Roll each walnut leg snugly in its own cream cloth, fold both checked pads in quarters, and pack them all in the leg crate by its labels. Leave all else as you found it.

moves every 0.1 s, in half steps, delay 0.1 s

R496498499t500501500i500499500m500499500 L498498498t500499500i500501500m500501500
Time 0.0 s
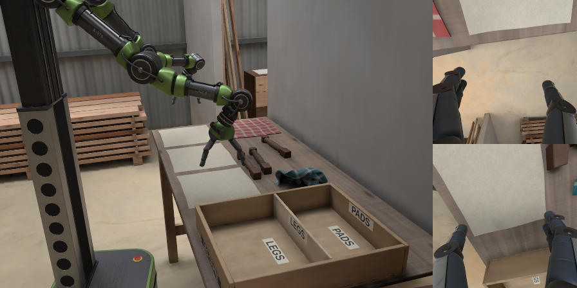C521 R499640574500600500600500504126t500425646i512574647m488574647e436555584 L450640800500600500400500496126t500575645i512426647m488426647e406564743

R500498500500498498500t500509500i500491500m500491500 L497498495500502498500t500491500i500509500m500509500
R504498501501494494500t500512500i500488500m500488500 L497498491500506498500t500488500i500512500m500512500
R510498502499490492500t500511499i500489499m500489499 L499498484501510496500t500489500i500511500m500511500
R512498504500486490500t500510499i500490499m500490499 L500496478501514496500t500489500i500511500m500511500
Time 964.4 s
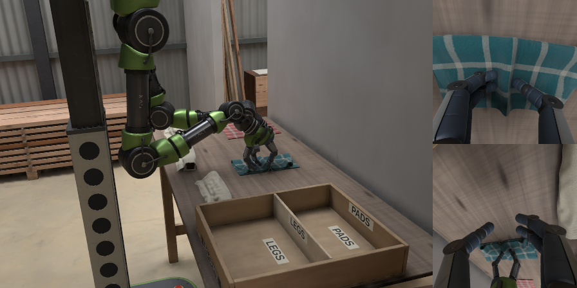C521 R533644573514598517401514504036t500473645i512526647m488526647e435614524 L542666633500600499598500521024t500522645i512480646m488481647e438613636

Lt500496500i500504500m500505500
Lt500496500m500505500
Lt500496500i500504500m500505500
Lt500495500m500505500
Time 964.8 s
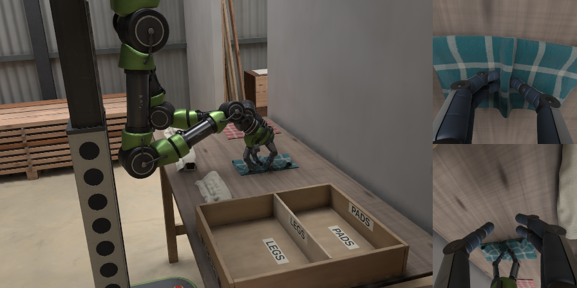C521 R533644573514598517401514504036t500473645i512526647m488526647e435614524 L542666633500600499598500521017t500518645i512484646m488485647e438613636

Lt500495500i500504501m500506500
Lt500495500i500504501m500506500
Lt500497500i500505500m500507499
Lt500499500i500506500m500505499
Li500507499m500502499
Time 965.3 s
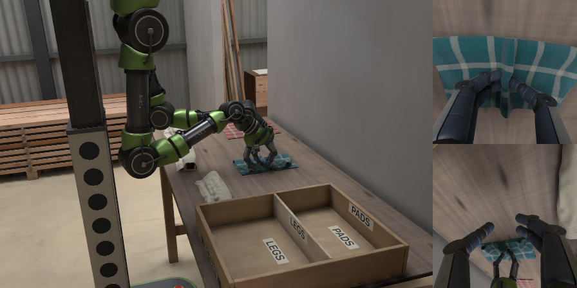C521 R533644573514598517401514504036t500473645i512526647m488526647e435614524 L542666633500600499598500521011t500516646i512487647m488488648e438613636

Lt500499499i500507499m500502499
Li500508499
L498504499t500497499i500503499m500503499
Lt500491497i500506497m500507497
Lt500485494i500510495m500511495
Lt500483493i500513494m500514494
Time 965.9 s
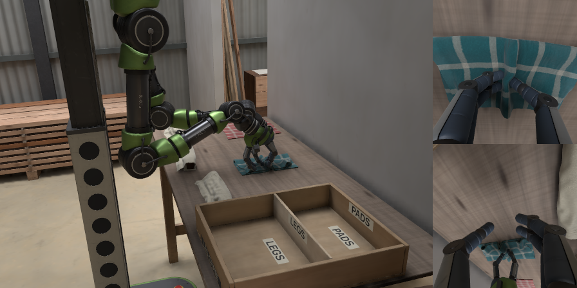C521 R533644573514598517401514504036t500473645i512526647m488526647e435614525 L542666633500600500598500521009t500516646i512490647m488489647e439613636

hold
Lm500512495
L496504500
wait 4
L496506500
hold
hold
L496504500
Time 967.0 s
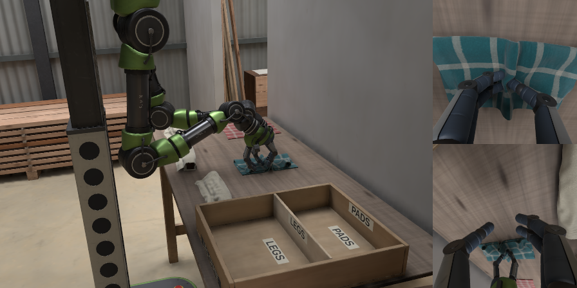C521 R534644573514598517401514504036t500473645i512526647m488526647e435614524 L542666633500600499598500521004t500513644i512491647m488491646e438613636

hold
hold
L496506500
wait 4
L498496499
L498490499
L498478499
L498468499
L498454499
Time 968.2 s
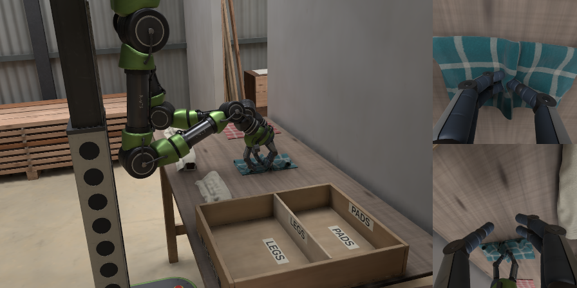C521 R534644573514598517401514504036t500473645i512526647m488526647e435614524 L542665633500600499598500521004t500512644i512491647m488491646e438613636

L498448499
L500442500
L500442500
L500442500
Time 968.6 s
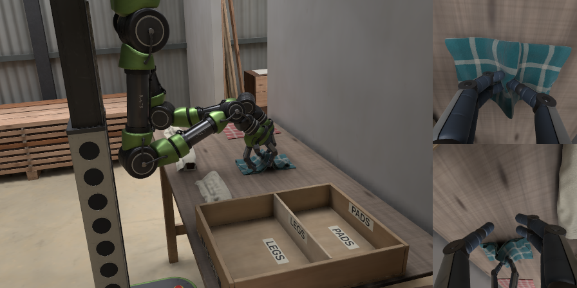C521 R534644573514598517401514504036t500473645i512526647m488526647e435614524 L542657633500600499598500521003t500512644i512491647m488492646e439613636

L500444500
L500444500
L500442500
L502442501
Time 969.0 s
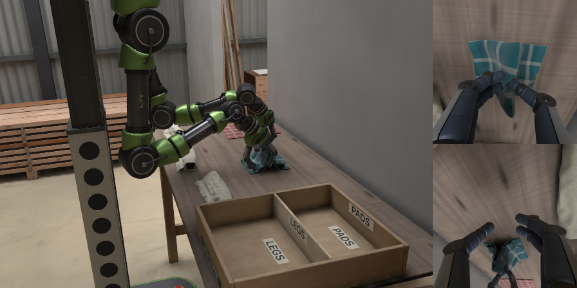C521 R534644573514598517401514504036t500473645i512526647m488526647e435614524 L542648633500600499598500521003t500512644i512491647m488492646e441612636

L502442501
L501446503
L501452503
L499462502
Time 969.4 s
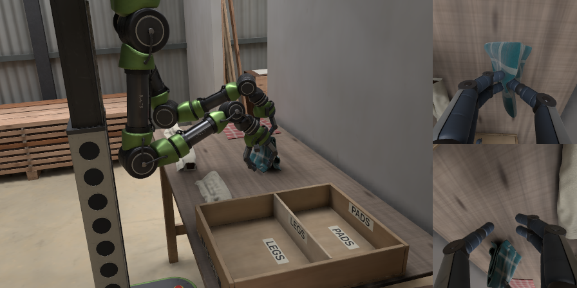C521 R534644573514598517401514504036t500473645i512526647m488526647e435614524 L543638633500600499598500521003t500512644i512491647m488492646e444611636

L500472500
L498482499
hold
hold
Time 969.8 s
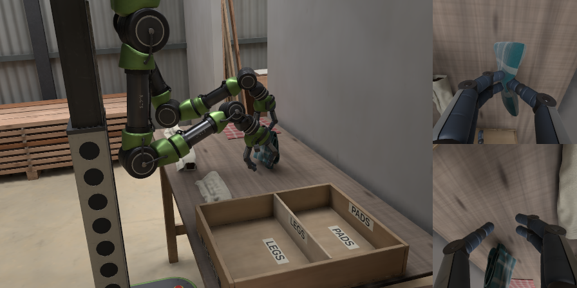C521 R534644573514598517401514504036t500473645i512526647m488526647e435614524 L543633633500600499598500521003t500512644i512491647m488492646e446611636

hold
hold
hold
hold
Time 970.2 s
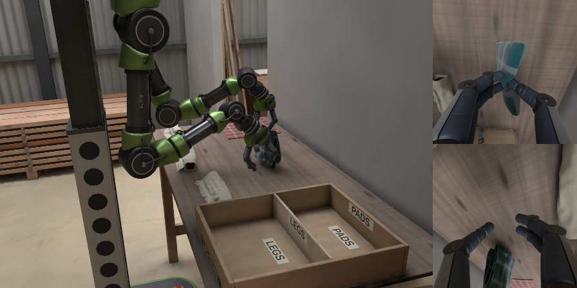C521 R534644573514598517401514504036t500473645i512526647m488526647e435614524 L543633633500600499598500521003t500512644i512491647m488492646e446611636

hold
hold
hold
hold
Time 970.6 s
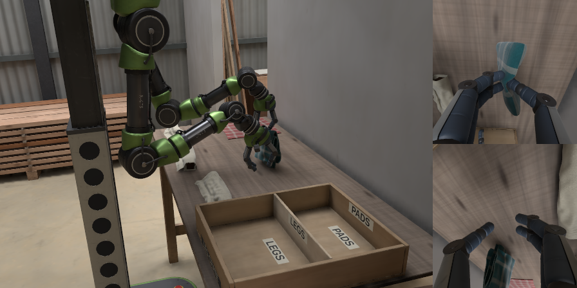C521 R534644573514598517401514504036t500473645i512526647m488526647e435614524 L543633633500600499598500521003t500512644i512491647m488492646e446611636

hold
hold
hold
hold
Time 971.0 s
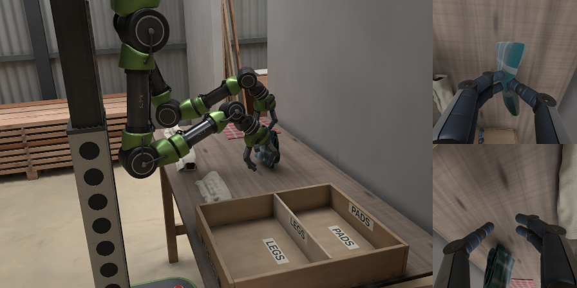C521 R534644573514598517401514504036t500473645i512526647m488526647e435614524 L543633633500600499598500521003t500512644i512491647m488492646e446611636

hold
hold
hold
hold
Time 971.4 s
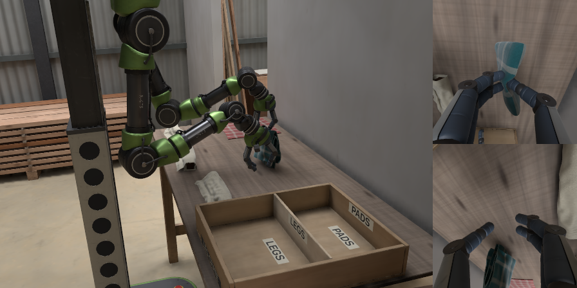C521 R534644573514598517401514504036t500473645i512526647m488526647e435614524 L543633633500600499598500521003t500512644i512491647m488492646e446611636

hold
hold
hold
hold
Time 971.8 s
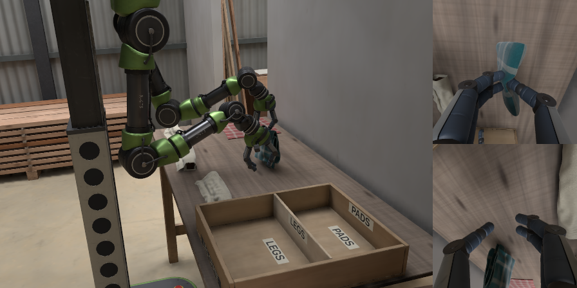C521 R534644573514598517401514504036t500473645i512526647m488526647e435614524 L543633633500600499598500521003t500512644i512491647m488492646e446611636

L497498501501500498500
L496498500502500494500
L494498500502500490500
L492500499503500486500
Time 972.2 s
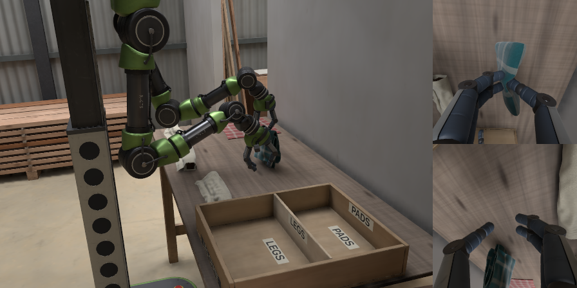C521 R534644573514598517401514504036t500473645i512526647m488526647e435614524 L543633633501600500598499521003t500512644i512491647m488492646e446611636

L488500497503500482500
L484502496504500480500
L478504495505500476500
L474506494507500473500
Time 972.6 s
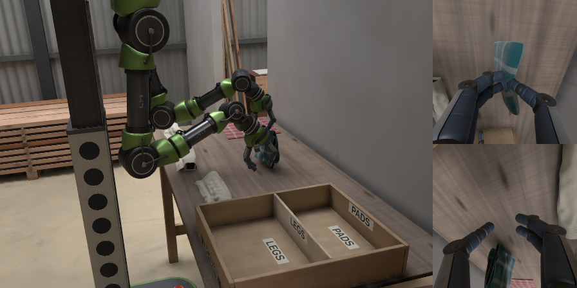C521 R534644573514598517401514504036t500473645i512526647m488526647e435614524 L542633633510599502597490521003t500512644i512491647m488492646e440613636

L471508492506500470500
L467508491506500470500
L463508491506500470500
L461512491506500470500
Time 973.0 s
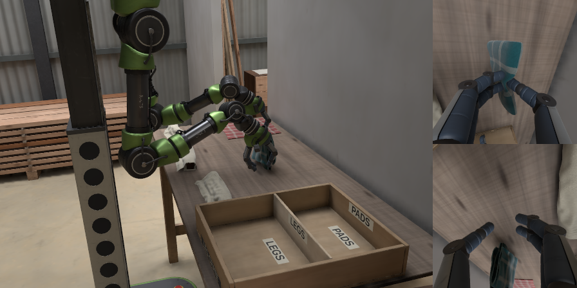C521 R534644573514598517401514504036t500473645i512526647m488526647e435614524 L538634632526596505594474520003t500512644i512492647m488492646e427615637

L454516490506500470500
L449518488506500468500
L443522486508500469500
L440524484508500471500
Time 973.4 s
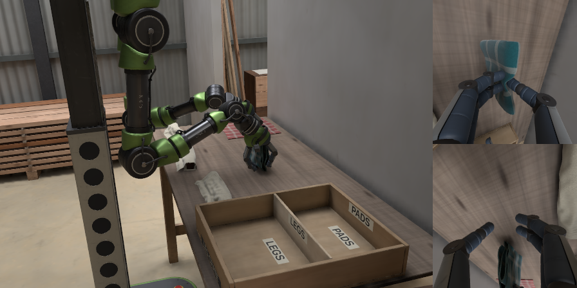C521 R534644573514598517401514504036t500473645i512526647m488526647e435614524 L532637631542590509588457519003t500512644i512492646m488492646e410615639

L440530482507500473500
L442534483503502475500
L444538484505502478500
L445540486504500480500
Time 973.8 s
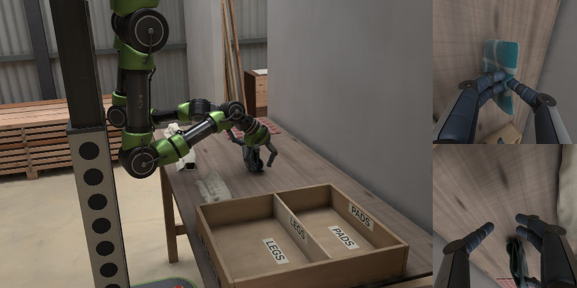C521 R533644573514598517401514504036t500473645i512526647m488526647e435614525 L522641628556582512580443518003t500512644i512492646m488492646e395612646

L448542485504500480500
L450546486502500484500
L453548488503500486500
L457548489502500490500
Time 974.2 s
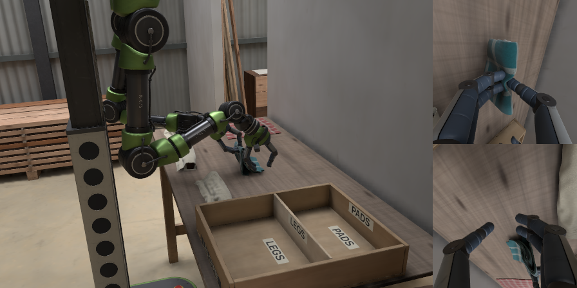C521 R533644573514598517401514504036t500473645i512526647m488526647e435614525 L514648626565575514573434516003t500512644i512492646m488492646e388609653

L463546489501500492500
L467544491500502494500
L473540491
L479534494
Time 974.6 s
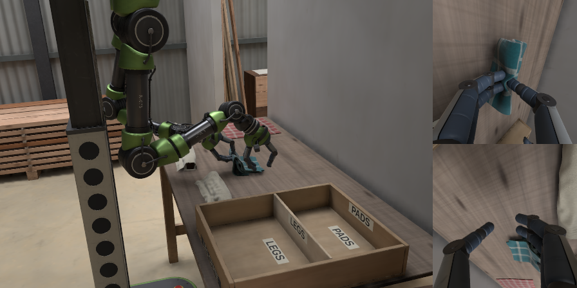C521 R533644573514598517401514504036t500473645i512526647m488526647e435614525 L507656624569571514570430515003t500512644i512492646m488492646e386607658

L485526494
L488520497
hold
L496506499
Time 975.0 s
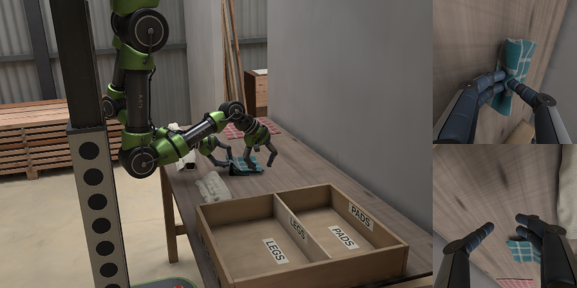C521 R533644573514598517401514504036t500473645i512526647m488526647e435614525 L504661623569571514569429515002t500512644i512492646m488492646e387607660

L498502499
hold
hold
L496500499501498498500
L493502497501498496500
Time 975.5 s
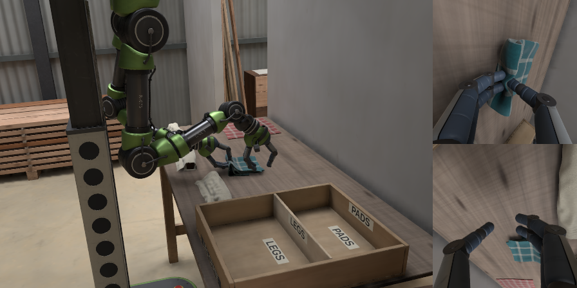C521 R533644573514598517401514504036t500473645i512526647m488526647e435614525 L504662623569571514569429515002t500512644i512492646m488492646e387607660

L486504497502500494500
L483506495500500494500
L479504494501500492500
L479504494501500492500
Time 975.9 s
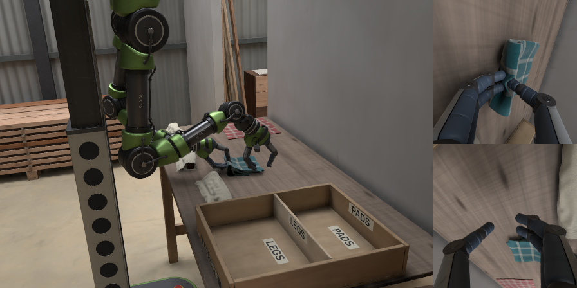C521 R533644573514598517401514504036t500473645i512526647m488526647e435614525 L502663623571569515567427515002t500512644i512492646m488492646e388607662

L479502494503500493500
L478502495502500494500
L481502494502500494500
L484500496
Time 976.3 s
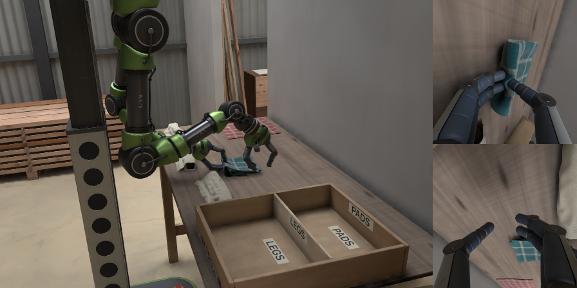C521 R533644573514598517401514504036t500473645i512526647m488526647e435614525 L499663622574566516564425514002t500512644i512492646m488492646e390606666

L491500496
hold
hold
hold
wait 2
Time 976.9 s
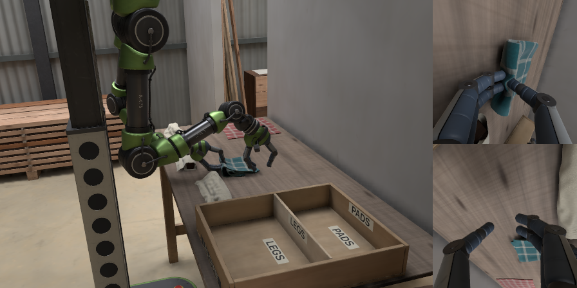C521 R533644573514598517401514504036t500473645i512526647m488526647e435614525 L497664621575565516563424514002t500512644i512492646m488492646e391606668

Lt500489495i500508496m500508496
Lt500498499i500499499m500499499
Lt500509501i500489500m500489501
L498498499499500502500t500512501i500486500m500486500
Lt500513501i500486500m500486500
L498498499499500502500t500506500i500492500m500493500
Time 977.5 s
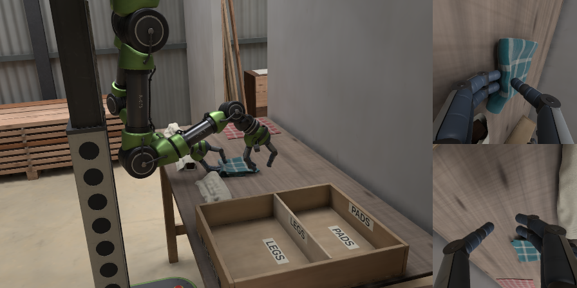C521 R533644573514598517401514504036t500473645i512526647m488526647e435614525 L497663621574565516564424514022t500521645i512482646m488481646e391606668

L498498499499500502500t500502500i500497500
L496496499499500504500
L494496498498500506500
L493494497499500508500
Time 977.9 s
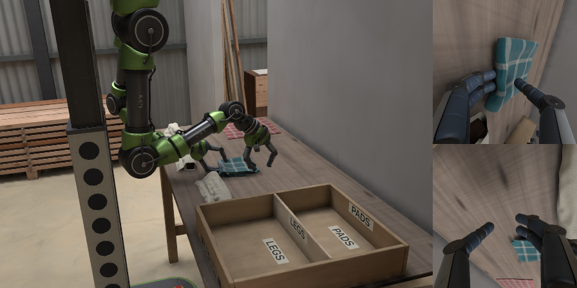C521 R533644573514598517401514504036t500473645i512526647m488526647e435614525 L497663621573566515565425514031t500525645i512476646m488477646e390606668

R499498497 L488492497498500510500i500501500
R499494497 L483488495497500512500
R498492499 L480484496497500514500
R499492502 L483480495497500514500
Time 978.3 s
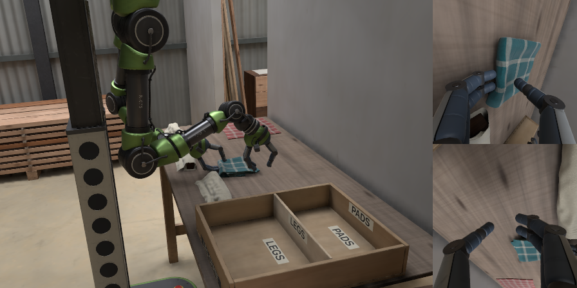C521 R533644573514598517401514504036t500473645i512526647m488526647e435614525 L495662621569571514569429515031t500525645i512477646m488477646e390605669

R497490512497494501500 L488474497497498518500
R495488522495490502500 L493466501495496524500
R493488538492486503500 L498458506493494527500
R492486551490486504500 L501450509493492527500
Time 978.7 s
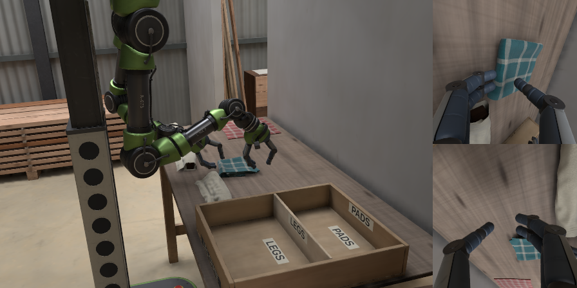C521 R533642575513598516401513500036t500473645i512526647m488526647e436614525 L493658621560579514576438518031t500525645i512477646m488477646e388604670

R492486553490486504500 L502446512492492529500
R492486551490486503500 L507446516492492529500
R492486546492486503500 L514446523490490530500
R494486543493488501500 L525446529490488530500
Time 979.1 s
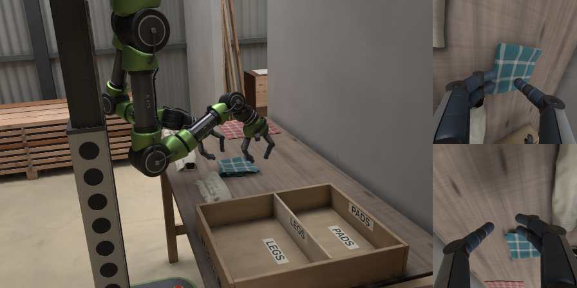C521 R532640584510599511401511491036t500473645i512526647m488526647e442615528 L493649623545588512585453524031t500525645i512477646m488477646e385604665

R494486536493490501500 L533448535491490529500
R495486533494490500500 L538452539491490527500
R496488526496492500500 L538458539492492525500
R495490522496492500500 L535464536494492521500
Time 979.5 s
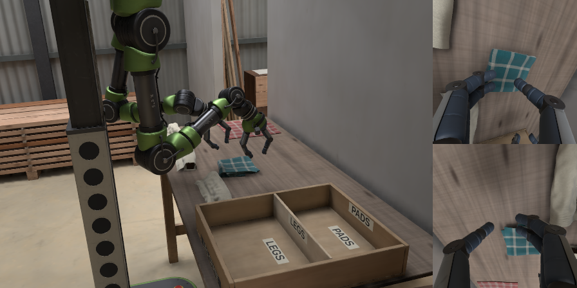C521 R531638590509599507402510485036t500473645i512526647m488526647e447615531 L499641629529595509589469533031t500525645i512477646m488477646e387608652

R496492516 L529472529496494516500
R496492511497496501500 L521478522497496512500
hold
L504492506
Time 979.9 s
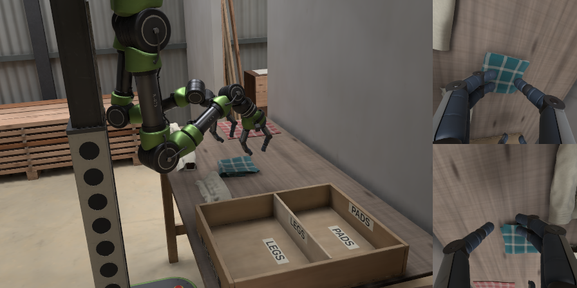C521 R531637593508600505402509482036t500473645i512526647m488526647e449615533 L503637634520598507591479536031t500525645i512477646m488477646e396612644

L499496502
hold
hold
hold
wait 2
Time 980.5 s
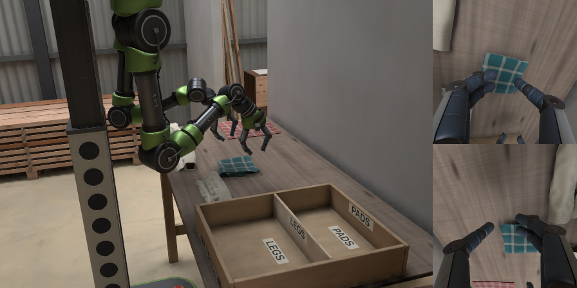C521 R531636593508600505402508481036t500473645i512526647m488526647e450615533 L504636634519598507591480536031t500525645i512477646m488477646e398613643

L497500497
hold
hold
L498500499
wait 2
B500502500
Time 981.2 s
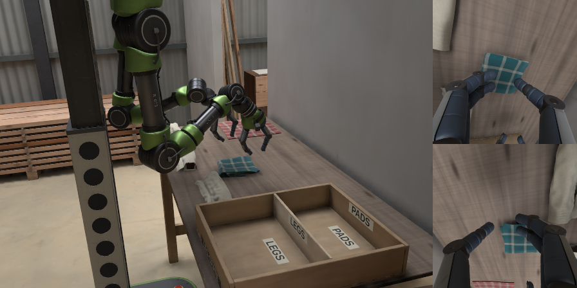C521 R531636593508600505402508481036t500473645i512526647m488526647e450615533 L504637634519598507591480536031t500525645i512477646m488477646e397613643

B500508500
B500517500
B500525500
B500534500
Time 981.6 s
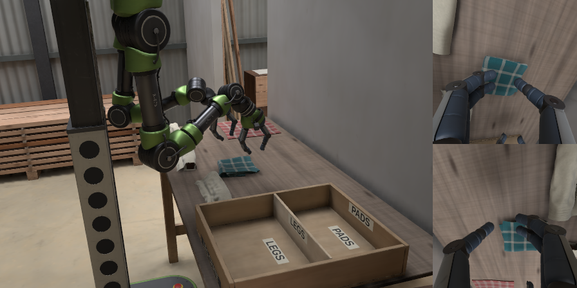C521 R530636596508600506402508481036t500473645i512526647m488526647e449615537 L503636638519598508591479536031t500525645i512477646m488477646e397613646

R497498507 B500541500
B500548500
B500553499
B500558499
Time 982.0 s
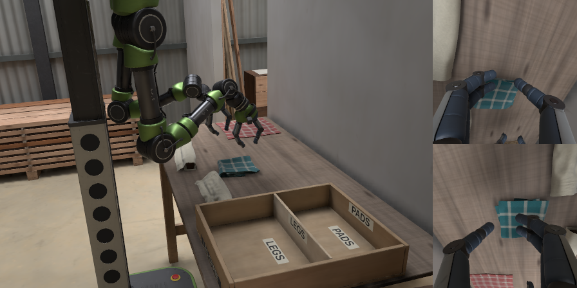C521 R525636616508600505402509481036t500473645i512526647m488526647e444615554 L498637657519598507591479536031t500525645i512477646m488477646e392612663

B500561500
B500564500
B500566500
B500566500
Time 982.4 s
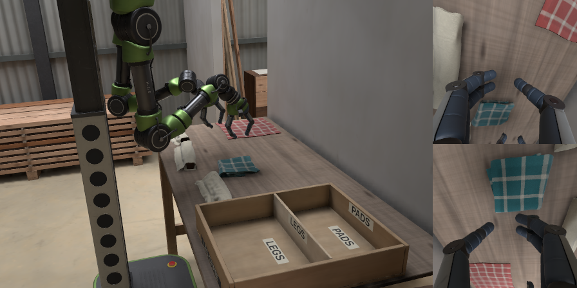C521 R518636642508600505402508481036t500473645i512526647m488526647e437615580 L491637683519598507591479536031t500525645i512477646m488477646e385613689

B500565500
B500563499
B500559499
B500555500
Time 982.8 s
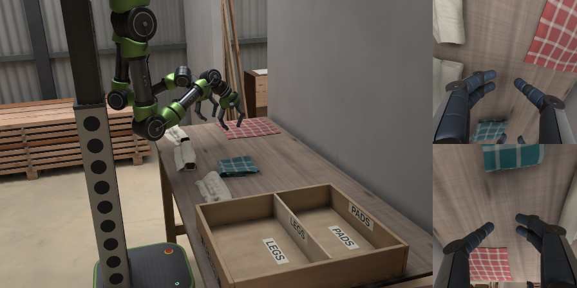C521 R510636670508600505402509482036t500473645i512526647m488526647e430615607 L483637711519598507591480536031t500525645i512477646m488477646e378613717

B500550500
B500544500
B500536500
B500529500
